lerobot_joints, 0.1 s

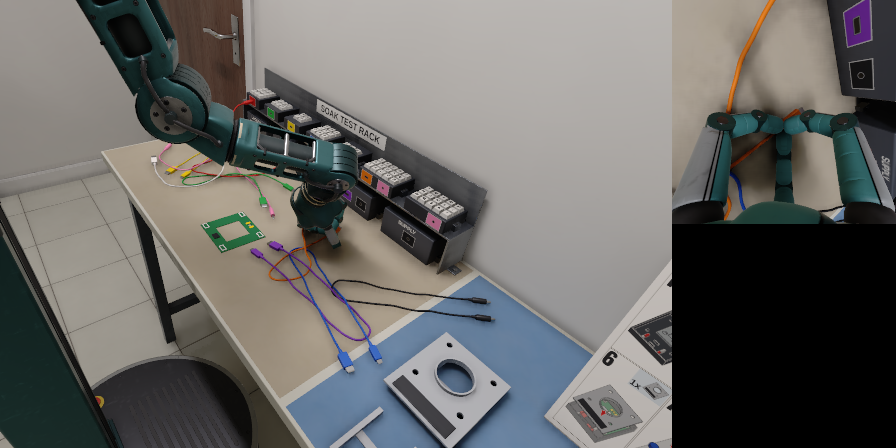R joints 29 12 63 29 -93 8, 451 -96 4, 48 8 -87, 58 -78 25, 4, tips 0 -10 138, 7 4 137, -11 6 137. Torso joints 820. Base. Camera -30 -603 554, 56 57 -60, 76 -64 9
{"j1.pos": 29.4, "j2.pos": 11.7, "j3.pos": 62.5, "j4.pos": 29.2, "j5.pos": -92.5, "j6.pos": 8.0, "grip.pos": 3, "thumb_x.pos": 0.0, "thumb_y.pos": -10.0, "thumb_z.pos": 137.6, "index_x.pos": 7.4, "index_y.pos": 4.3, "index_z.pos": 137.1, "middle_x.pos": -10.5, "middle_y.pos": 6.1, "middle_z.pos": 137.1, "t1.pos": 820.0, "forward.pos": 0.0, "left.pos": 0.0, "turn_left.pos": 0.0}

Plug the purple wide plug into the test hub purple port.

{"j1.pos": 29.4, "j2.pos": 12.1, "j3.pos": 61.3, "j4.pos": 29.6, "j5.pos": -92.1, "j6.pos": 7.6, "grip.pos": 0, "thumb_x.pos": 0.0, "thumb_y.pos": -10.2, "thumb_z.pos": 136.2, "index_x.pos": 2.8, "index_y.pos": 1.5, "index_z.pos": 135.9, "middle_x.pos": -10.5, "middle_y.pos": 6.1, "middle_z.pos": 135.8, "t1.pos": 819.7, "forward.pos": 0.2, "left.pos": 0.0, "turn_left.pos": 0.0}
